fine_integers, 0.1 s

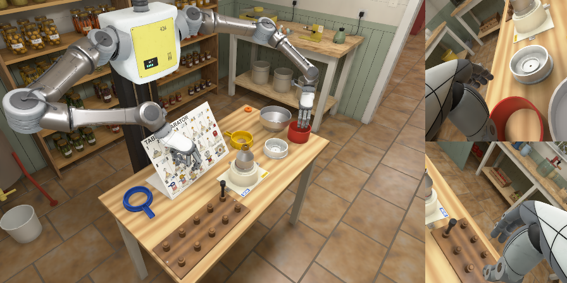R 546 -232 282, 0 0 -100, 90 43 1, 48, tips 13 19 134, 25 83 135, 7 83 135, -11 43 71. L 608 531 121, 2 -1 -100, -49 87 -2, 104, tips 7 22 127, 25 -124 127, 6 -125 128, -11 -125 124. Base. Camera 1123 -688 971, -54 56 -63, 72 69 -1
54621,-23220,28153,16814,26505,69,4803,1336,1867,13383,2526,8281,13505,661,8299,13533,-1054,4329,7080,60757,53091,12135,-7916,30233,-177,10370,740,2208,12650,2458,-12435,12723,648,-12471,12808,-1104,-12517,12421,0,0,0

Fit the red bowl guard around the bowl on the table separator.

54620,-23214,28148,16816,26506,68,4823,1330,1790,13387,2522,8277,13507,658,8371,13530,-1035,4395,7027,60962,54003,10293,-10108,29486,-178,10370,704,2246,12719,2537,-12432,12771,647,-12489,12804,-1107,-12515,12426,1,0,2
